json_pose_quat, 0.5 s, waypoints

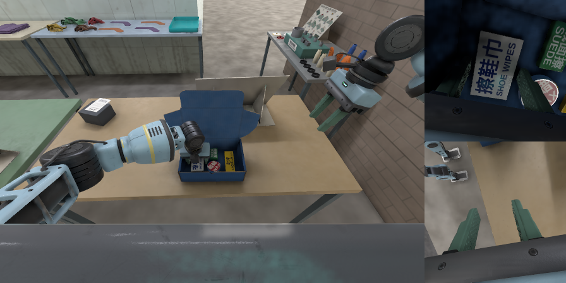R 440 -300 1133, 1 26 -97, 100 0 1, 46. L 503 64 841, 17 -1 -99, 1 -100 1, 65. Base. Head 0 49. Camera 97 0 1435, 66 0 -75, 0 -100 0
{"right": {"position": [0.440, -0.300, 1.133], "rotation": [0.090, -0.700, -0.702, -0.095], "gripper": 0.046}, "left": {"position": [0.503, 0.064, 0.841], "rotation": [0.007, 0.996, 0.005, 0.085], "gripper": 0.065}, "base": [0.000, 0.000, 0.000], "head": [-0.002, 0.851]}

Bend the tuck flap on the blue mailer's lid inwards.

{"right": {"position": [0.472, -0.262, 1.139], "rotation": [0.107, -0.698, -0.699, -0.112]}, "left": {"position": [0.503, 0.066, 0.894], "rotation": [0.007, 0.996, 0.005, 0.086]}, "head": [-0.001, 0.850]}
